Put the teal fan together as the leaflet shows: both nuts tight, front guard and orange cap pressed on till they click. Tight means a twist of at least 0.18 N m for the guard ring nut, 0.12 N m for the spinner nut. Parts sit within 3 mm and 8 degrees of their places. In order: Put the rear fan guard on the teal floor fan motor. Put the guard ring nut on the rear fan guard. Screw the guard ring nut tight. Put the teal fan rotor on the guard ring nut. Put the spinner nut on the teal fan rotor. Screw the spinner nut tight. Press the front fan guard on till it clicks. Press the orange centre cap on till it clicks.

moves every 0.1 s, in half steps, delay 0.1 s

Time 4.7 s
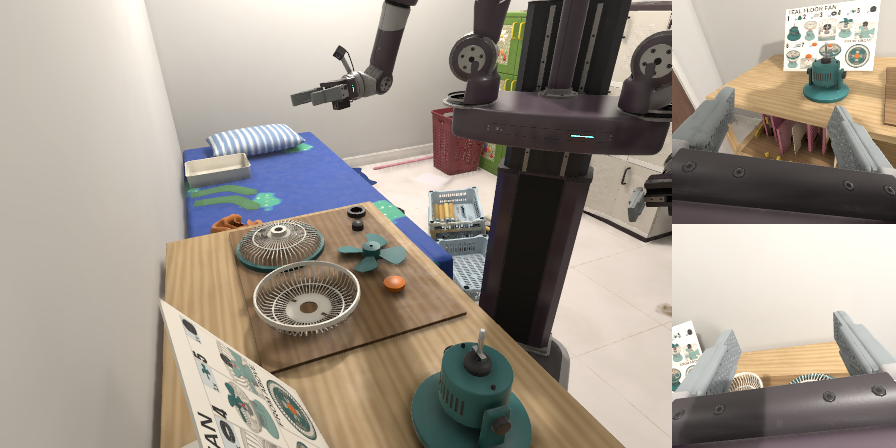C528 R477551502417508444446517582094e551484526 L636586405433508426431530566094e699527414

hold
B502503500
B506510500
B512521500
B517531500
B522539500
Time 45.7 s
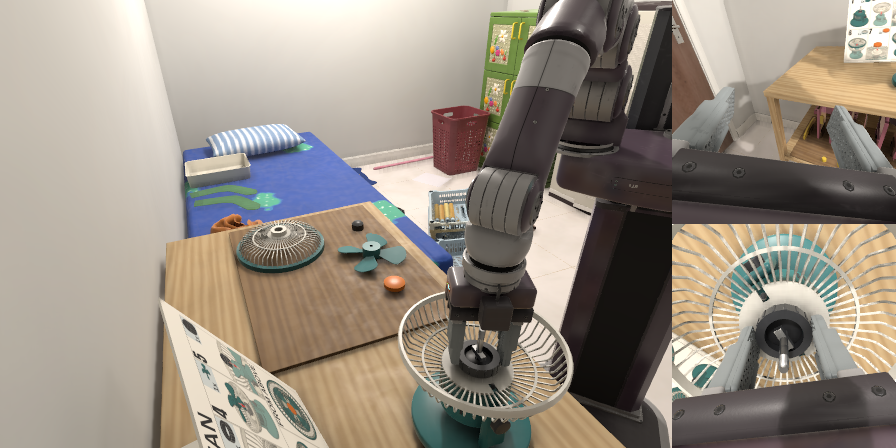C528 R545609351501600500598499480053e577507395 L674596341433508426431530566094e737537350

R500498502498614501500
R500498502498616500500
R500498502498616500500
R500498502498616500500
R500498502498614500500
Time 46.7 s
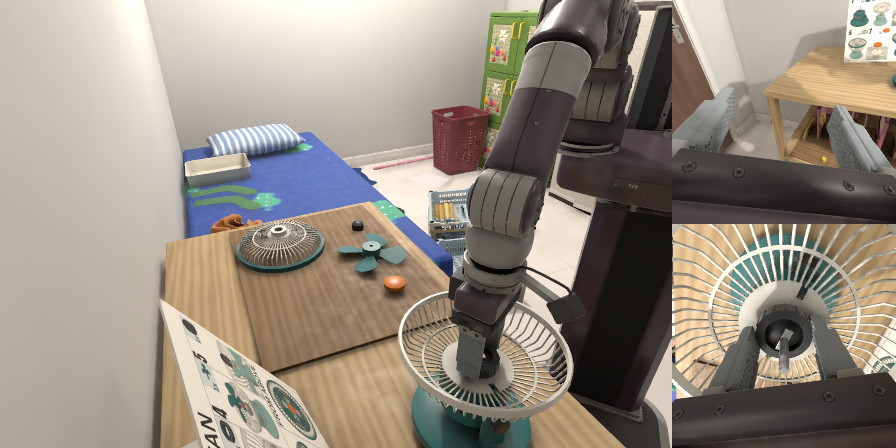C528 R545609351501600501420501440053e577508394 L674596341433508426431530566094e737537350

R500498502497616503500
R500498502497614503500
R500498502497612503500
R500498502500576502500
R500498502500530502500
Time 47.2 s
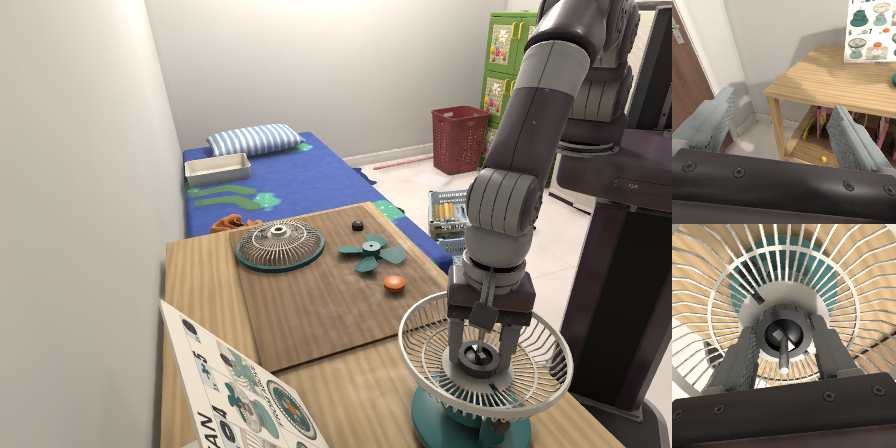C528 R545609351501600500405501532053e577507395 L674596341433508426431530566094e737537350

hold
hold
R501498502500500502513
hold
R500500502502496500500
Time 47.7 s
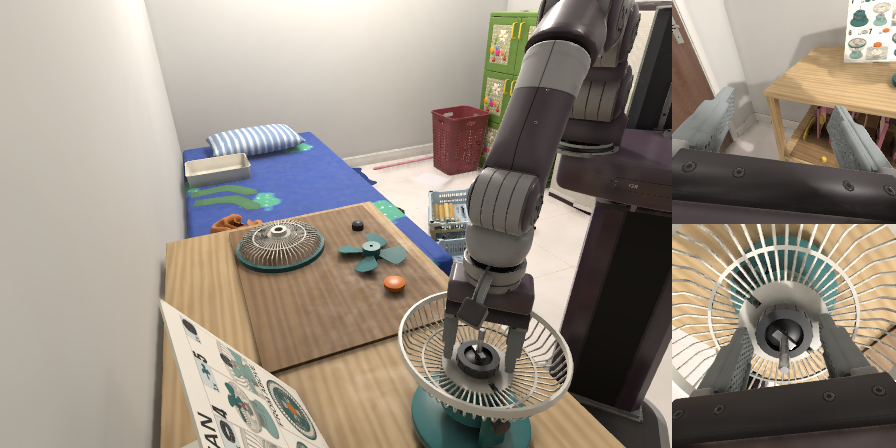C528 R545609351500600500406500535066e577507395 L674596341433508426431530566094e737537350

R500500502502460500500
R500498502500414500500
R501498502500390500500
R501498502501386502500
R500498502501384502500
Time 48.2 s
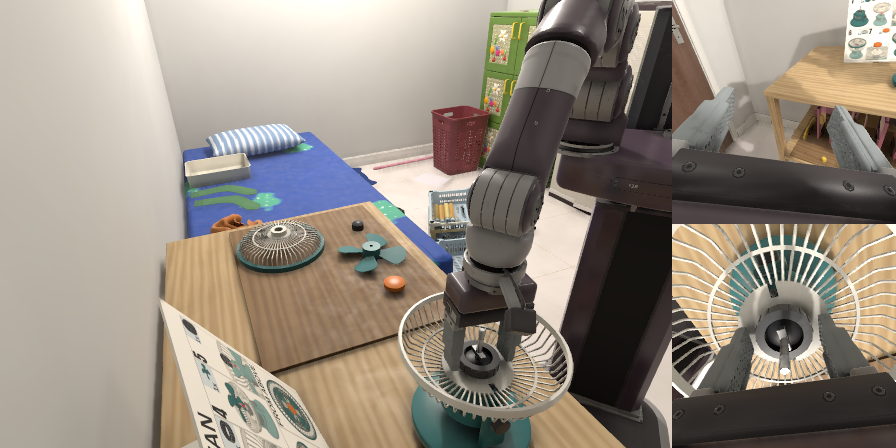C528 R545609351500600500408500461066e577507395 L674596341433508426431530566094e737537350

R500498502502384500500
R500500502502386500500
R500500502502386500500
R501498502502384500500
R501498502502384500500
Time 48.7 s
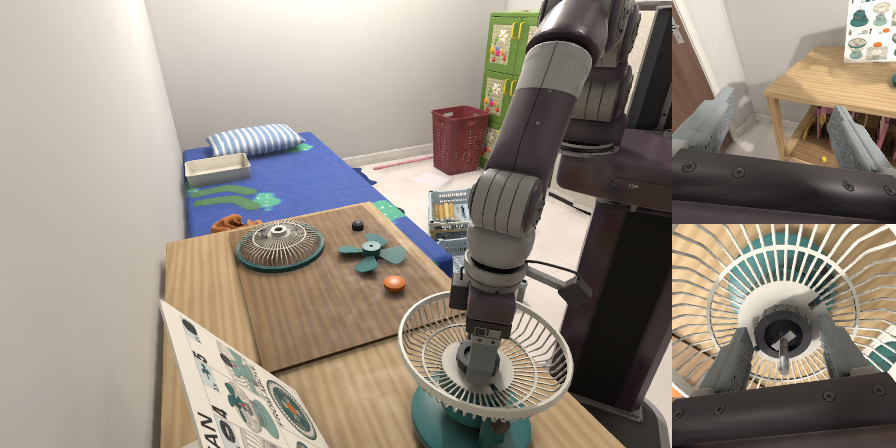C528 R545609351499600500482500402066e577507395 L674596341433508426431530566094e737537350

R501498502502386500500
R500498502502386500500
R500498502502386500500
R500498502502384500500
R501498502502386500500
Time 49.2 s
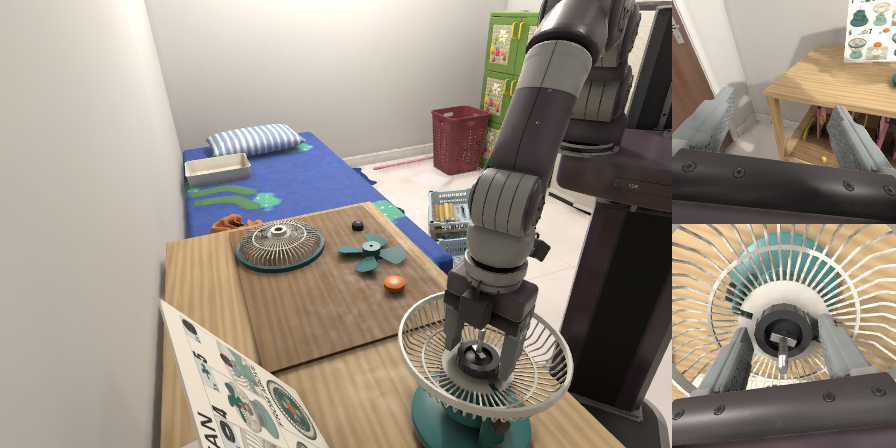C528 R545609351500600500579500438066e577507395 L674596341433508426431530566094e737537350

R501498502502384500500
R500500502502384500500
R500500502502386500500
R499498504502384500500
R501498502502384500500
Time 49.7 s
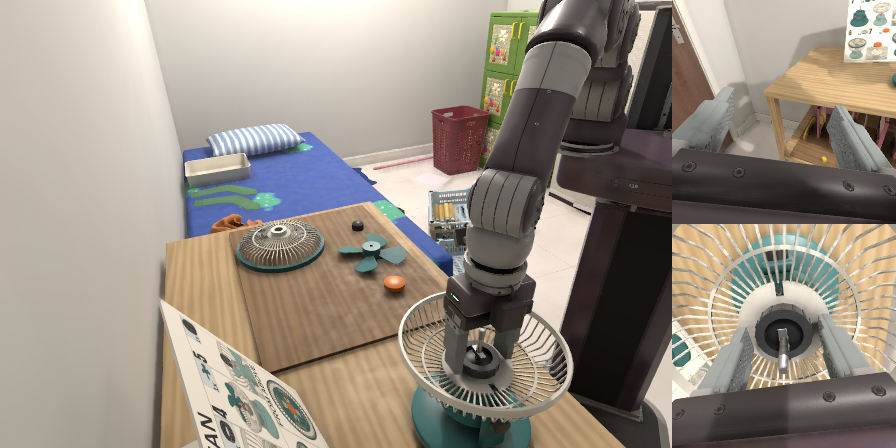C528 R545609351500600500591500542066e577508395 L674596341433508426431530566094e737537350

R501498502502386500500
R500498502500384500500
R500498502500384500500
R500498502500384502500
R500498502501384502500
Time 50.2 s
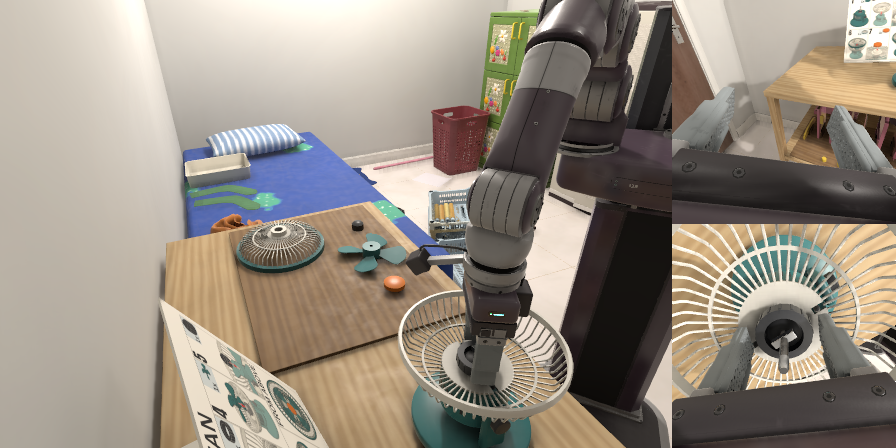C528 R545609351500600500493500600066e577507395 L674596341433508426431530566094e737537350

R501498502502388500500
R501498502500424500500
R500498502500472500500
R500498502500496500500
hold
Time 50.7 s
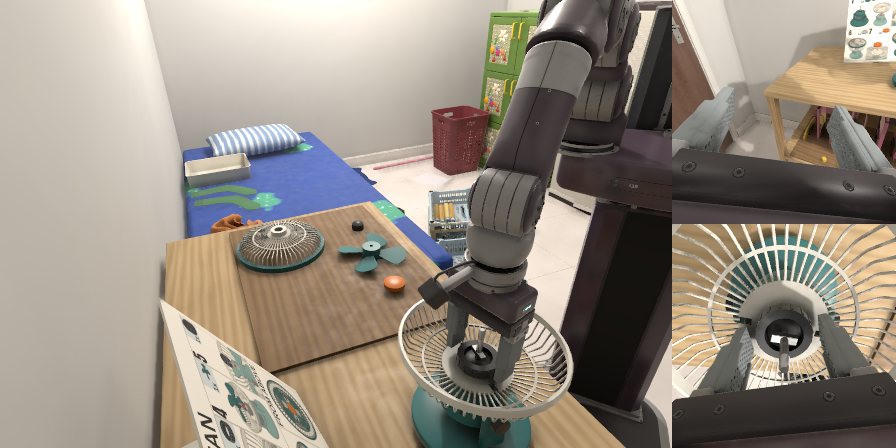C528 R545609351500600500441500581066e577507395 L674596341433508426431530566094e737537350

R501498502500500500460
R501498502500500500460
R500498502500502500460
R500500502500502500490
R500500502500504500490
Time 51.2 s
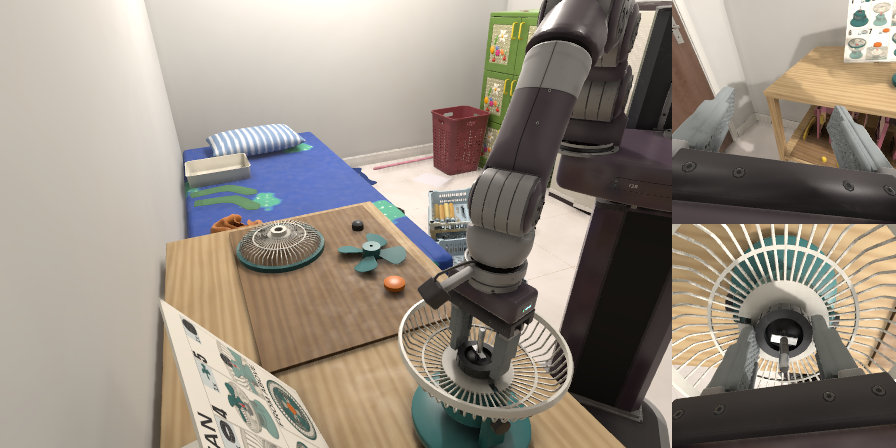C528 R545609351500600500442500581054e577508395 L674596341433508426431530566094e737537350

R500500502498538500490
R500500502498584500500
R500500502498610500500
R500500502498616500500
R500500502496614499500
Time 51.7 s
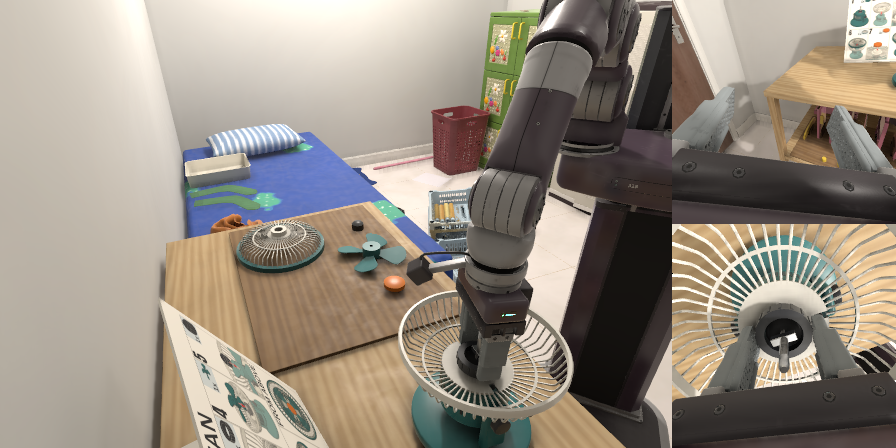C528 R545609351500600501501499600054e577508395 L674596341433508426431530566094e737537350

R500500502496616501500
R500500502498616501500
R500500502498616501500
R500498502498616501500
R500498502498614501500
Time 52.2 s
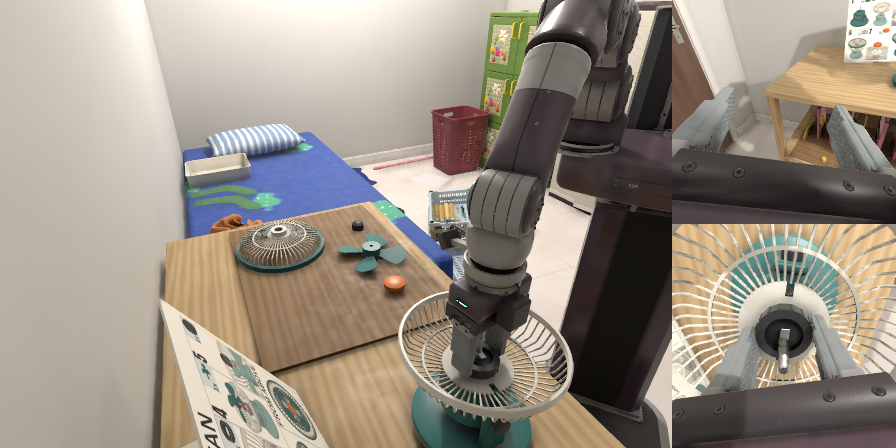C528 R545609351501600501594499534054e577508395 L674596341433508426431530566094e737537350

R500498502498614501500
R500498502498616501500
R500498502498616501500
R500498502498616500500
R501498502498616500500
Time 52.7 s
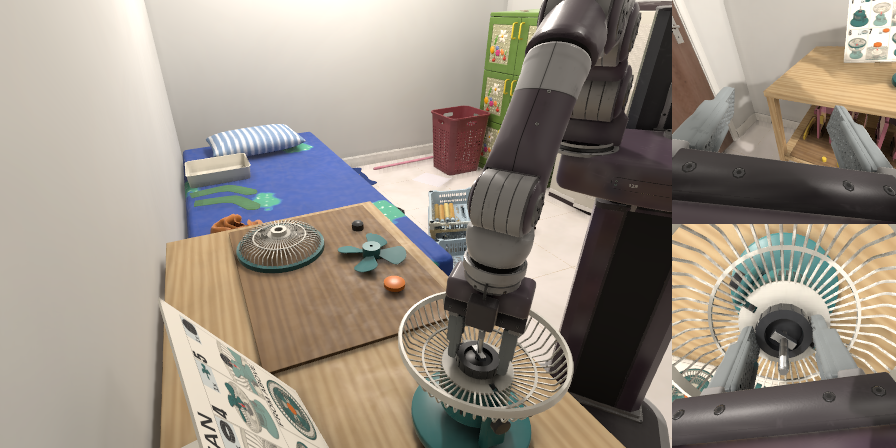C528 R545609351500600500580500440054e577508395 L674596341433508426431530566094e737537350

R501498502498614500500
R501498502496614499500
R501500502496616499500
R501500502496616499500
R501500502496614499500
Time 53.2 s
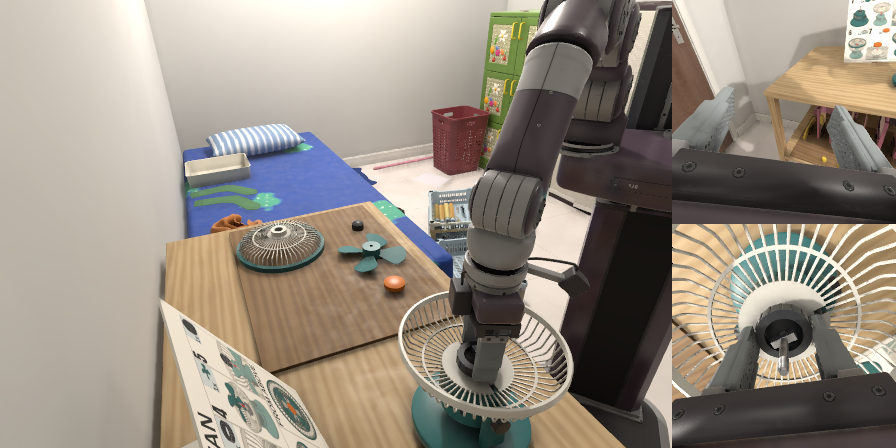C528 R545609351500600501484501401054e577508394 L674596341433508426431530566094e737537350

R500500502496614501500
R500498502496616501500
R500498502496616501500
R500498502497616503500
R500498502497614503500
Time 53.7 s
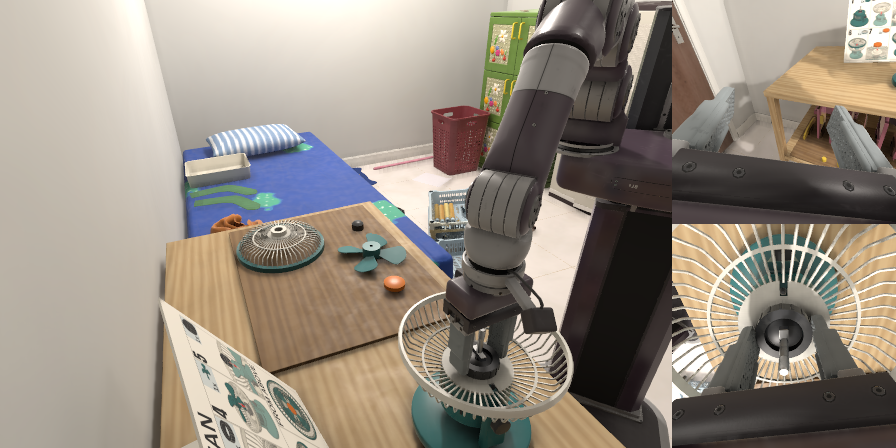C528 R545610351501600500405501469054e577508395 L674596341433508426431530566094e737537350

R500498502498612501500
R500498502500576502500
hold
R500498502500506502500
Re498494491
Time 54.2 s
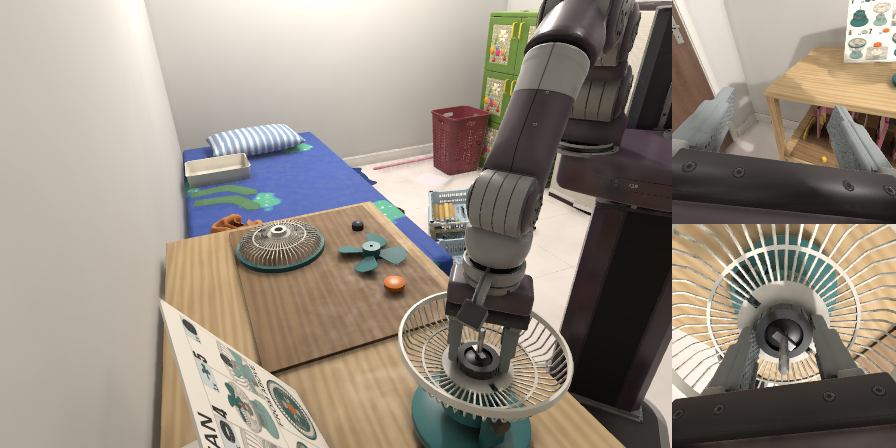C528 R545610351500600499406501535054e577508395 L674596341433508426431530566094e737537350

hold
hold
R500498502502500500512
hold
hold
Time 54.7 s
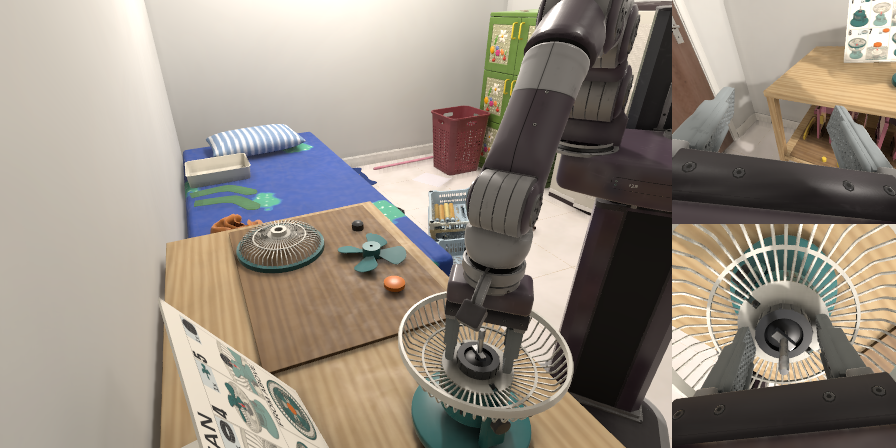C528 R545610351501600500406501535066e577508395 L674596341433508426431530566094e737537350

hold
R501498502500496502500
R501498502500462502500
R500498502500420500500
R500498502502398500500
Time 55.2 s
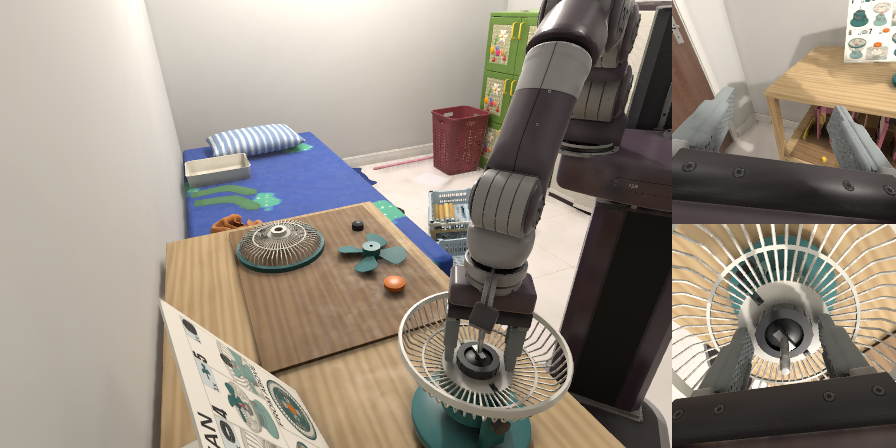C528 R545610351500600500400500506066e577507395 L674596341433508426431530566094e737537350

R500500502502392500500
R500500502502392500500
R500498502502394500500
R501498502500394500500
R501498502500392500500
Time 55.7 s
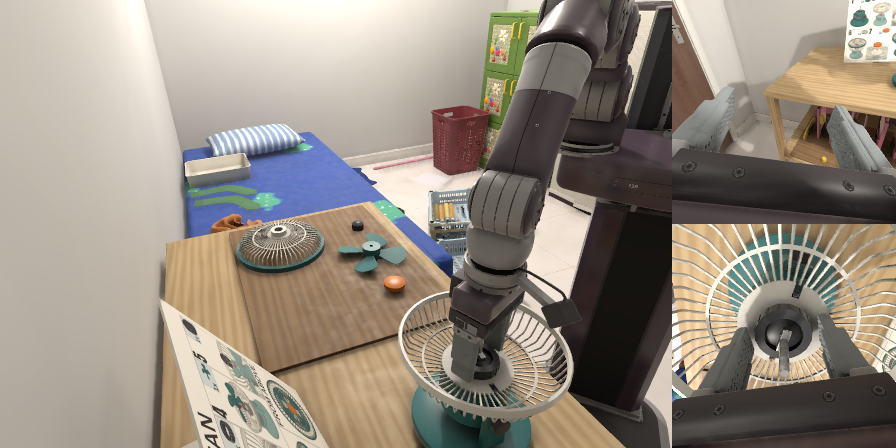C528 R545610351500600500442500418066e577507395 L674596341433508426431530566094e737537350

R500498502502392500500
R500498502502392500500
R501498502502394500500
R501498502502394500500
R500498502502392500500
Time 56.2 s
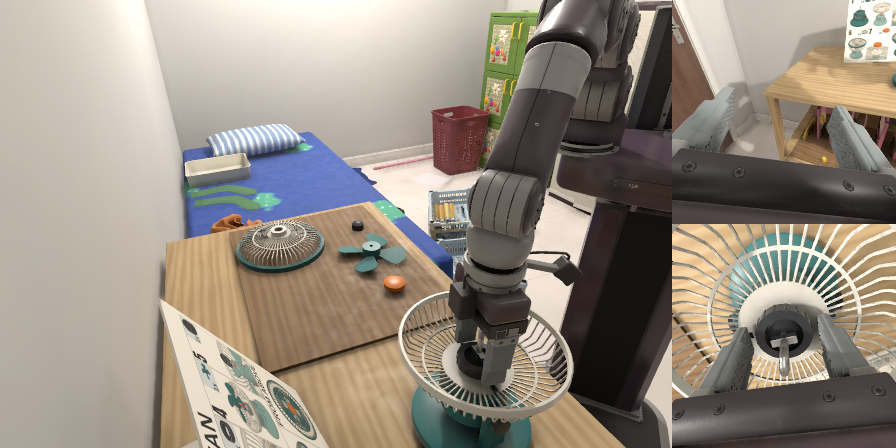C528 R545610351500600500530500404066e577507395 L674596341433508426431530566094e737537350

R500498502502394500500
R500498502500430500500
R501500502500472500500
hold
hold
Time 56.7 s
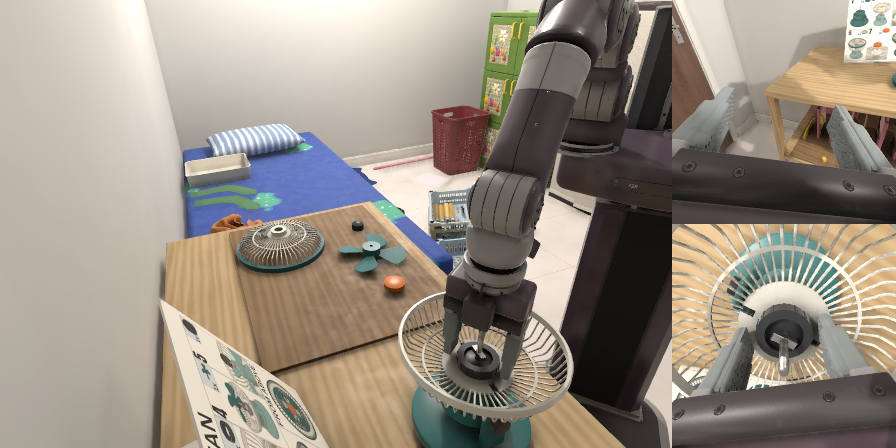C528 R545610351500600500581500441066e577508395 L674596341433508426431530566094e737537350

R500498502500502500460
R500498502500500500460
R500498502500500500490
R500498502500500500490
R500498502500504500490
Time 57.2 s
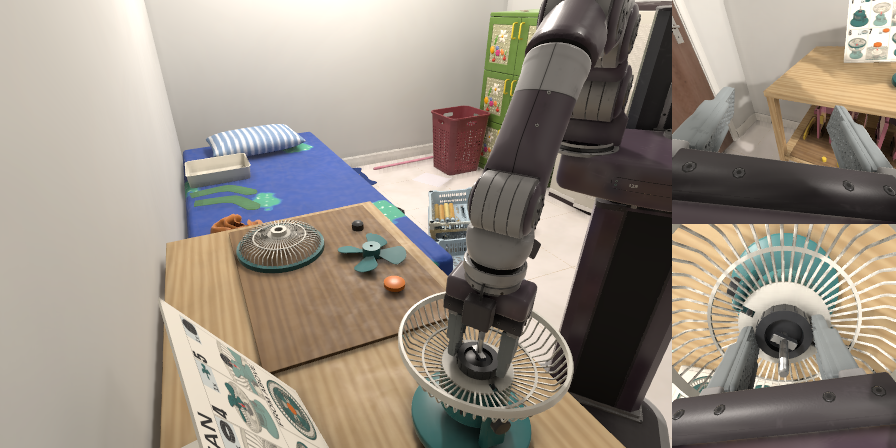C528 R545610351500600500580500440055e577508394 L674596341433508426431530566094e737537350

R500498502500534500500
R500500502498570500500
R500502502498590500500
R500502502498596500500
R500502502498596500500
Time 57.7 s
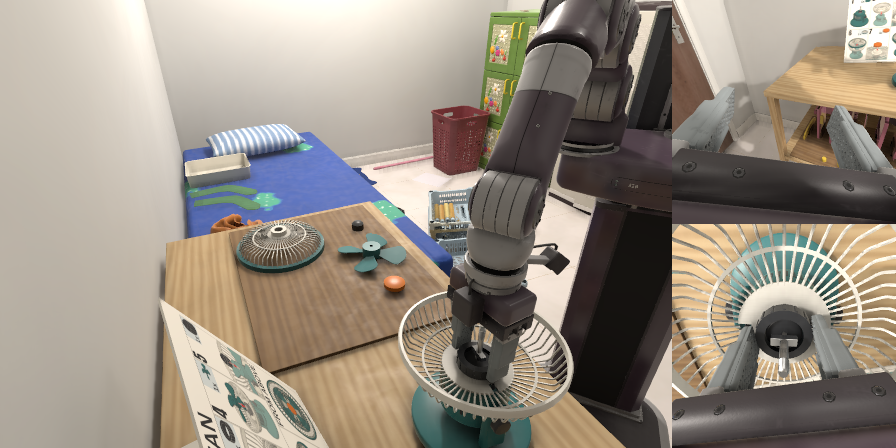C528 R545610351500600501538501408055e577508394 L674596341433508426431530566094e737537350

R500502502496596499500
R500502502496596499500
R500502502496596501500
R500502502496576501500
R500502502496552501500
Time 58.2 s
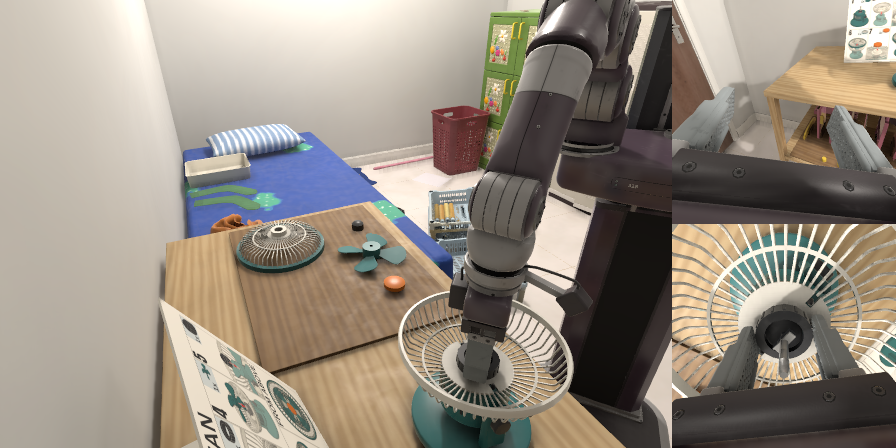C528 R545610351500600502448501415055e577508394 L674596341433508426431530566094e737537350

R500502502496540501500
R500502502496536501500
R500502502496536501500
R500502502498536501500
R500502502498538501500
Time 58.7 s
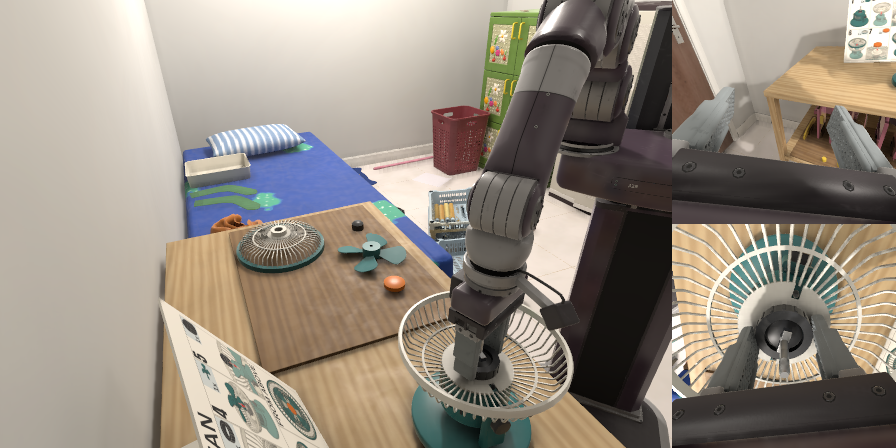C528 R545610351501600501423501436055e577508394 L674596341433508426431530566094e737537350

R500502502498538501500
R500498502500490500500
hold
hold
hold
